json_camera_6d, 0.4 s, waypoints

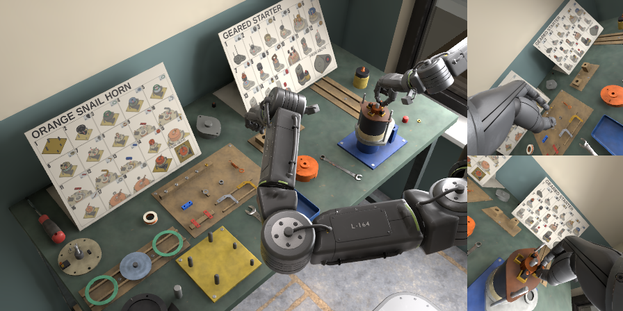R 419 -152 1457, -5 58 81, -64 -65 42, 0, tips 13 32 104, 14 50 105, 5 38 53, -9 36 47, -18 35 42. L 75 -52 1247, 1 67 74, 44 67 -60, 8, tips 13 -25 105, 13 -54 105, 6 -37 62, -8 -33 56, -18 -33 50. Base. Camera 1164, -1 -67 -74
{"right": {"position": [0.419, -0.152, 1.457], "rotation": [-0.770, 0.497, -0.400, -0.636, -0.648, 0.420], "gripper": 0.000, "thumb": [0.013, 0.032, 0.104], "index": [0.014, 0.050, 0.105], "middle": [0.005, 0.038, 0.053], "ring": [-0.009, 0.036, 0.047], "little": [-0.018, 0.035, 0.042]}, "left": {"position": [0.075, -0.052, 1.247], "rotation": [0.900, -0.330, 0.286, 0.437, 0.667, -0.603], "gripper": 0.008, "thumb": [0.013, -0.025, 0.105], "index": [0.013, -0.054, 0.105], "middle": [0.006, -0.037, 0.062], "ring": [-0.008, -0.033, 0.056], "little": [-0.018, -0.033, 0.050]}, "base": [0.000, 0.000, 0.000]}

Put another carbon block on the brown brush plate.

{"right": {"position": [0.419, -0.149, 1.459], "rotation": [-0.766, 0.496, -0.408, -0.640, -0.649, 0.412], "gripper": 0.000, "thumb": [0.014, 0.041, 0.101], "index": [0.015, 0.041, 0.102], "middle": [0.005, 0.038, 0.053], "ring": [-0.009, 0.036, 0.046], "little": [-0.018, 0.034, 0.043]}, "left": {"position": [0.076, -0.052, 1.247], "rotation": [0.900, -0.329, 0.287, 0.437, 0.667, -0.603], "gripper": 0.007, "thumb": [0.013, -0.025, 0.105], "index": [0.012, -0.054, 0.105], "middle": [0.006, -0.037, 0.062], "ring": [-0.008, -0.033, 0.056], "little": [-0.018, -0.033, 0.049]}, "base": [-0.001, 0.000, 0.000]}
